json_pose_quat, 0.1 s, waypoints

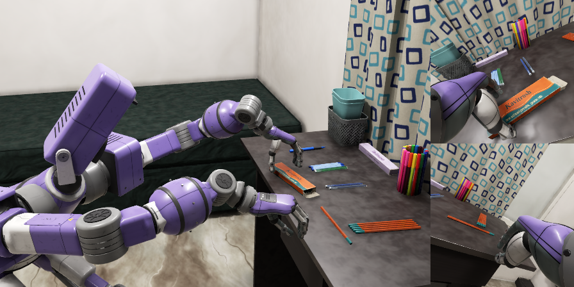R 712 244 45, 39 27 -88, 79 39 47, 11, tips 15 34 124, 21 60 125, 4 60 125, -12 60 122. L 529 569 35, 16 -8 -98, -60 -80 -3, 75, tips 15 -2 125, 21 -93 126, 4 -91 125, -12 -92 122. Camera 1115 -699 729, -51 76 -41, 83 55 -1
{"right": {"position": [0.712, 0.244, 0.045], "rotation": [0.100, 0.504, 0.829, 0.221], "gripper": 0.011, "thumb": [0.015, 0.034, 0.124], "index": [0.021, 0.060, 0.125], "middle": [0.004, 0.060, 0.125], "ring": [-0.012, 0.060, 0.122]}, "left": {"position": [0.529, 0.569, 0.035], "rotation": [0.012, 0.944, -0.318, 0.089], "gripper": 0.075, "thumb": [0.015, -0.002, 0.125], "index": [0.021, -0.093, 0.126], "middle": [0.004, -0.091, 0.125], "ring": [-0.012, -0.092, 0.122]}}

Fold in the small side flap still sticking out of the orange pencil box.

{"right": {"position": [0.712, 0.244, 0.046], "rotation": [0.099, 0.505, 0.829, 0.220], "thumb": [0.015, 0.033, 0.124], "ring": [-0.013, 0.060, 0.122]}, "left": {"position": [0.529, 0.569, 0.025], "rotation": [0.012, 0.944, -0.319, 0.088], "gripper": 0.065, "thumb": [0.015, -0.007, 0.125], "index": [0.021, -0.089, 0.126], "middle": [0.004, -0.084, 0.125], "ring": [-0.012, -0.085, 0.122]}}
